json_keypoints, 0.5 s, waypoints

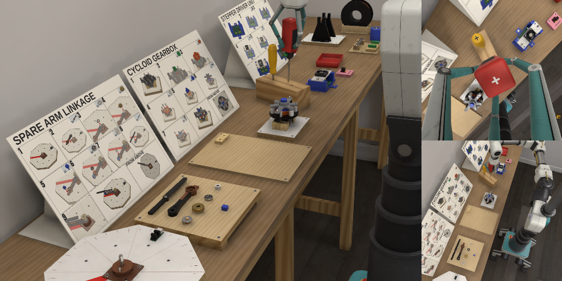R 462 -375 199, 12 -13 -98, -97 -21 -9, 38, tips 0 -27 197, 36 5 200, 1 12 195. Camera -207 1316 770, 46 -77 -44, -87 -48 -6
{"arm": {"points": [448.0, -358.7, 317.5, 490.1, -368.4, 201.9, 434.0, -380.8, 196.9], "thumb": [0.0, -26.7, 196.6], "index": [36.2, 5.3, 199.6], "middle": [1.4, 12.4, 194.8]}}

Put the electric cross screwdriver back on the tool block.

{"arm": {"points": [444.7, -354.1, 319.1, 474.8, -365.0, 201.4, 433.1, -374.2, 199.4], "thumb": [-1.0, 7.1, 184.8], "index": [-19.0, -22.4, 172.7], "middle": [24.2, -8.6, 180.6]}}
